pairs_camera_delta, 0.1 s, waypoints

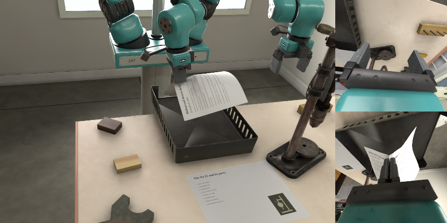R 39 -108 949, 9 79 60, -26 -57 78, 2. L 414 -150 1003, -6 81 58, 96 -10 25, 94. Camera 660, 6 -81 -58

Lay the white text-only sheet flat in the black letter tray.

R: position x=-3 y=+20 z=+14 rotation rx=+0.0 ry=+0.8 rz=+0.4 grip=+3
